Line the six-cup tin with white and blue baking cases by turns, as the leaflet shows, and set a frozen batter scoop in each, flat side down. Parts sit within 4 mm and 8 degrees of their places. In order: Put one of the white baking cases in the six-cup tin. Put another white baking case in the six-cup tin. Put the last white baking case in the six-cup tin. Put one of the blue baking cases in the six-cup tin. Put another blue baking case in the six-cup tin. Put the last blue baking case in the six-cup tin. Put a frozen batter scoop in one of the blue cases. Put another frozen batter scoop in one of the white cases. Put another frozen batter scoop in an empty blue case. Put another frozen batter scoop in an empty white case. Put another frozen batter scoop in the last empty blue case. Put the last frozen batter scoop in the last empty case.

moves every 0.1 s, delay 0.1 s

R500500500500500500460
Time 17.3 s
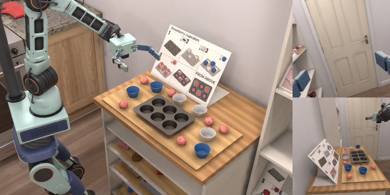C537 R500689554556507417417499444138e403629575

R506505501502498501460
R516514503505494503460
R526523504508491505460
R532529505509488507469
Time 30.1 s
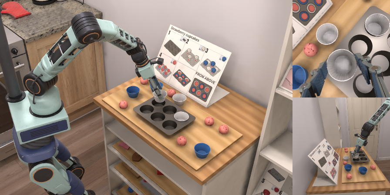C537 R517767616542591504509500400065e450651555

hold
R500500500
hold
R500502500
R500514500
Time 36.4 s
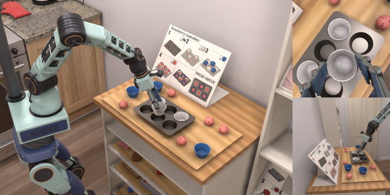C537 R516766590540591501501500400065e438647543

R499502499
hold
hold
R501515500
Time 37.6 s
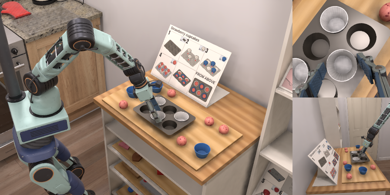C537 R515779589540591500501500400076e446652544

hold
hold
R498487503500499500507
R495476509
R485479525500498501500
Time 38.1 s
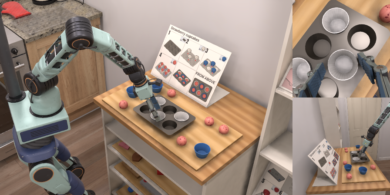C537 R515775590540591501502500400081e444651544

R477490540500497501500e498492516
R474497546500496501500
R473499547500496501500
R472500547500497501500
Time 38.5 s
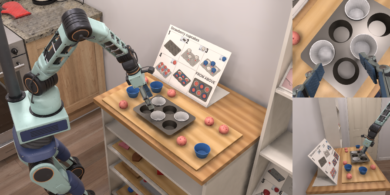C537 R505771607539592502507500400083e442646551

R472500548500497501500e509501524
R472500548500496501500e510504523
R473501546501496501500e511505525
R476503542501497501500e511506524
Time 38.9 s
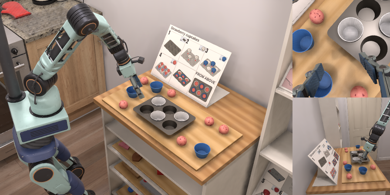C537 R493771628538592504512500401083e445647562

R480505534500497501500
R486507524
R492506513
R496504506
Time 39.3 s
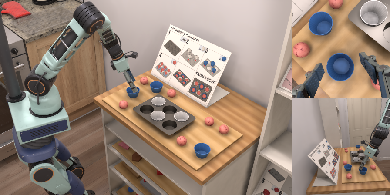C537 R485773641537593505515500401083e450649572

hold
hold
hold
R500507500
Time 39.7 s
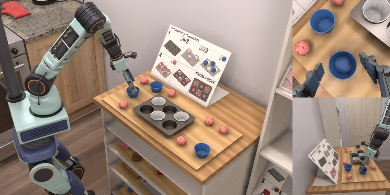C537 R485774642537593506515500401083e451650574

R499514500
R499514501
R500510500
R500505500500499500500
